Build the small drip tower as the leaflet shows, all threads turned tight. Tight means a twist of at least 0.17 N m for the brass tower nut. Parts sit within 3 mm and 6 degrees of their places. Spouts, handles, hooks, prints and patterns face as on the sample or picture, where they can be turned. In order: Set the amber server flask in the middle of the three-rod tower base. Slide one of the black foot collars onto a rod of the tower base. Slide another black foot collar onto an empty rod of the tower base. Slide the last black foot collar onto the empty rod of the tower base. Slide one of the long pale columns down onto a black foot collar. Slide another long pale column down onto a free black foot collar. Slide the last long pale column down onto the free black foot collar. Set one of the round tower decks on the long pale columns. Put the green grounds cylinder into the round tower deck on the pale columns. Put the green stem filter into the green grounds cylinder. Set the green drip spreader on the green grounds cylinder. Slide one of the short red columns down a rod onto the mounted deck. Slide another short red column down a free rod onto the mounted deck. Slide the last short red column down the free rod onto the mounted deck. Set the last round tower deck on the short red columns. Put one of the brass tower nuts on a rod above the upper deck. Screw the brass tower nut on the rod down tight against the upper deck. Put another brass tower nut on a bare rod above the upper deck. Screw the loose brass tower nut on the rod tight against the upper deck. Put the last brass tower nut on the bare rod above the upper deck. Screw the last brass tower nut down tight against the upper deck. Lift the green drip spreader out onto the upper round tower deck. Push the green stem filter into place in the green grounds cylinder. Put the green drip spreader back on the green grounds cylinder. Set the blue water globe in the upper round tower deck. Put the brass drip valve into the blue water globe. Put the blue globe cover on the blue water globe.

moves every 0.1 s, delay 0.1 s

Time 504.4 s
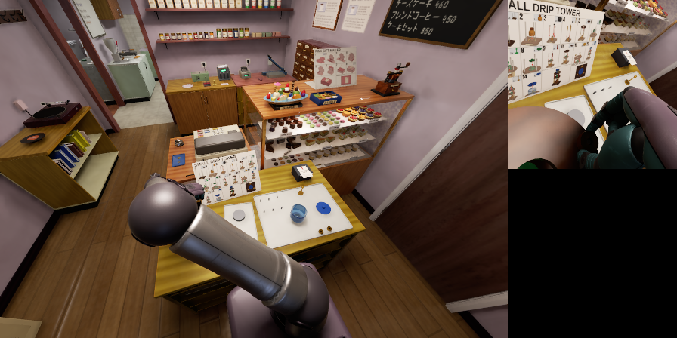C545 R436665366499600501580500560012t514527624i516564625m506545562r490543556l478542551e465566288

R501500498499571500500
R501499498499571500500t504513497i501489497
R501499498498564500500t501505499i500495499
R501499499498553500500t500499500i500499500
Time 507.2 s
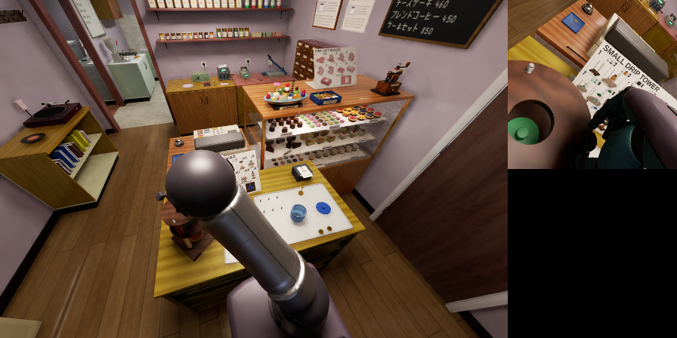C545 R436665365501600499461501592021t515522624i515572626m506544574r490540566l478539559e488548294

R501499499500463501500e551496550
R502498500500466501500
R502499499500467501500e560509557
R502499500500468501500
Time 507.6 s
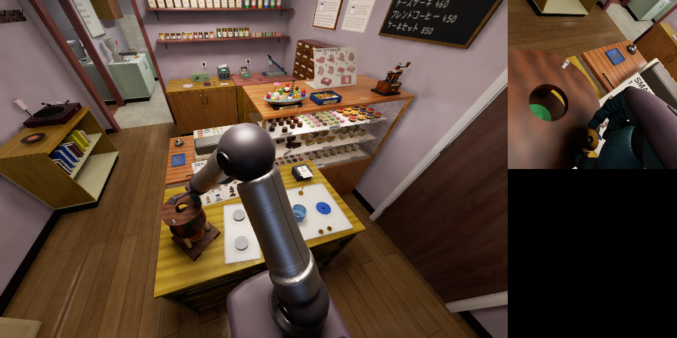C545 R436665364502600500430501572021t515522624i515572626m506544574r490540566l478539559e500547306

R501498500499465501500e570529563
R501498500499461501500e574543566
R501497500499456502500t500501500i500498500
R501497500499449502500t500505500i500494500e568576565
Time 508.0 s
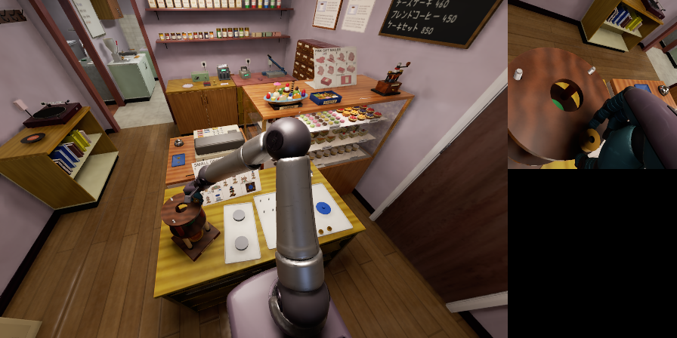C545 R436665364502600500407502537021t515522624i515572626m506544574r490540566l478539559e521555326

R502497501499441502500
R502498501499442502500t500504500i500494500
R502499500499452502500t500504500i500494500
R502500499499472501500t500504500i500498499
